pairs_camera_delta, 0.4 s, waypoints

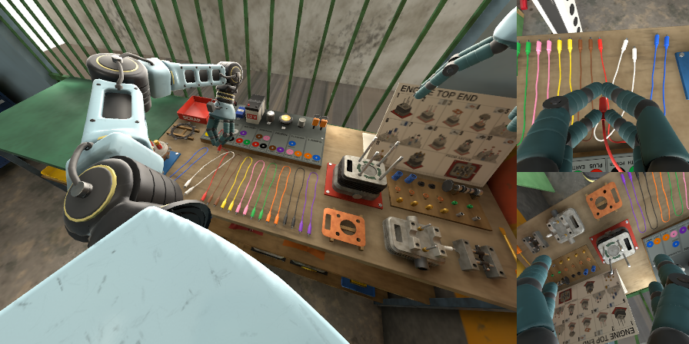R 354 -119 297, 0 59 81, -74 -55 40, 112, tips 19 -66 131, 19 66 131, -19 66 131, -19 -66 131. L -143 -110 632, -22 92 32, -93 -30 22, 0, tips 19 5 132, 19 -7 132, -19 -8 131, -19 10 132. Base. Head 43 54. Camera 1398, 0 -59 -81

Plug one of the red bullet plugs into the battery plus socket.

R: position x=+0 y=+0 z=+0 rotation rx=+0.1 ry=+0.1 rz=+0.0 | L: position x=+33 y=-49 z=+35 rotation rx=+30.4 ry=+9.9 rz=-7.2 thumb thumb_x=+0 thumb_y=-8 thumb_z=-4 index index_x=+0 index_y=+11 index_z=-5 middle middle_x=+0 middle_y=+10 middle_z=-4 ring ring_x=+0 ring_y=-10 ring_z=-4 | base forward=+0 left=+0 turn_left=+0.0
